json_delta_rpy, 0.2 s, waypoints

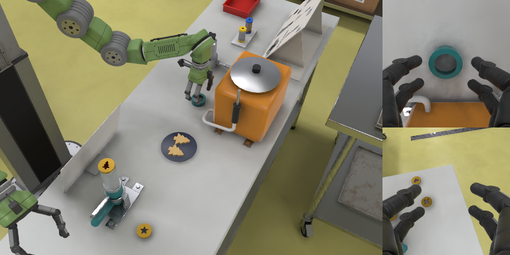R 668 -306 276, 79 -4 -61, -5 -100 0, 66, tips 18 -41 147, 18 41 147, -18 41 147, -18 -41 146. L 526 465 52, 0 0 -100, -13 99 0, 66, tips 18 41 147, 18 -41 147, -18 -41 147, -18 41 146. Base. Camera 1144 -365 1187, -38 48 -80, 78 62 0

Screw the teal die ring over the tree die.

{"right": {"position": {"x": 0.2, "y": 0.3, "z": 0.0}, "grip": 0.53, "thumb": {"thumb_x": 0.0, "thumb_y": -0.2, "thumb_z": 0.0}, "index": {"index_x": 0.0, "index_y": -0.1, "index_z": 0.0}, "middle": {"middle_x": 0.0, "middle_y": 0.3, "middle_z": 0.0}, "ring": {"ring_x": 0.0, "ring_y": -0.3, "ring_z": 0.0}}, "left": {"position": {"x": -0.2, "y": -0.4, "z": -21.7}, "rotation": {"roll": 0.0, "pitch": -0.1, "yaw": 0.0}, "grip": 0.52, "thumb": {"thumb_x": 0.0, "thumb_y": 0.4, "thumb_z": 0.0}, "index": {"index_x": 0.0, "index_y": 0.3, "index_z": 0.0}, "middle": {"middle_x": 0.0, "middle_y": -0.1, "middle_z": -0.1}, "ring": {"ring_x": 0.0, "ring_y": 1.0, "ring_z": 0.7}}, "base": {"forward": -0.1, "left": 0.0, "turn_left": 0.0}}
